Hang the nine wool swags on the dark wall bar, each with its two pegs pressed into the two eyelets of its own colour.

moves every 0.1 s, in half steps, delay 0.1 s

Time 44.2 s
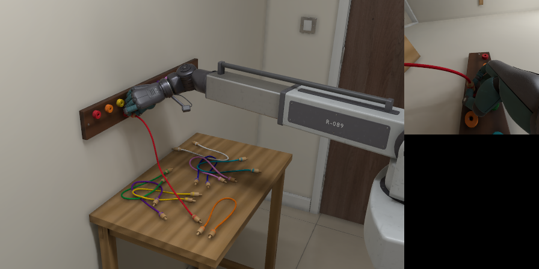C526 R442633562429565525448474419000t521535604i520558602m507533571r492529564l483531556e509606559

hold
R478508514
hold
Ri505475481
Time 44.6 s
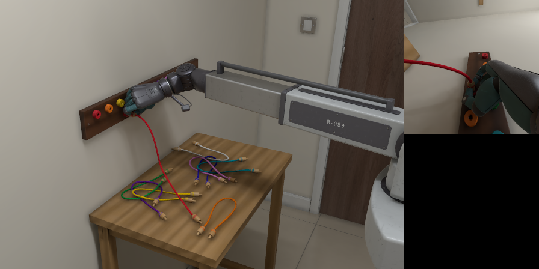C526 R441633562429565525448474419000t522536603i520559601m507533570r492529564l483531556e509607559

hold
hold
R490506507
R501506502
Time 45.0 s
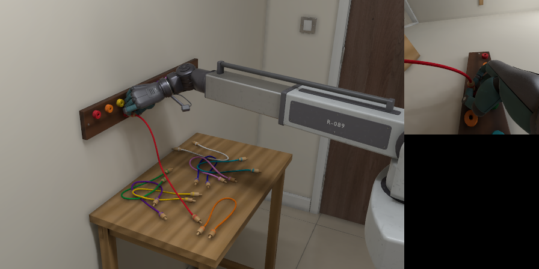C526 R441633562428565525448474419000t522536604i520559601m507533570r492529564l483531556e509607559

R503506501
hold
hold
hold
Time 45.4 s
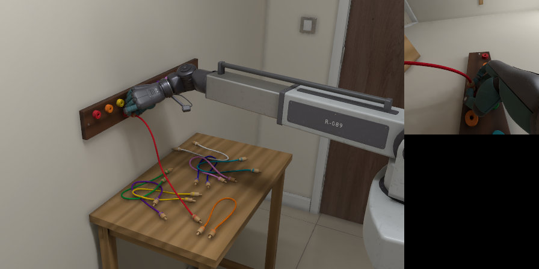C526 R442633562429565525447474419000t520536604i519560602m507533570r492529564l483531556e510606558

R501506502i506474479
R503504501
hold
hold
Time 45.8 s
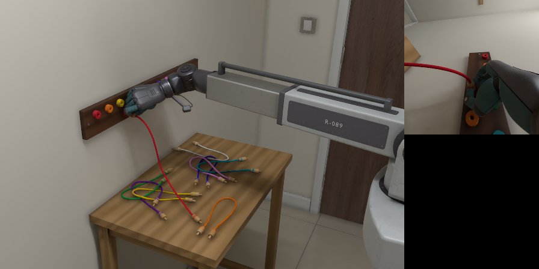C526 R442633562429565526447474419000t519537604i519560602m507533570r492529564l483531556e511606558

R501504502t502519487i504481487
R499504503t500505498i501495498r500500499l500500501
Rt500499500i500501500r500500499l500500499
R503500501r499500500l501500500
R518490492t500499499i500501500r499500500l501500500
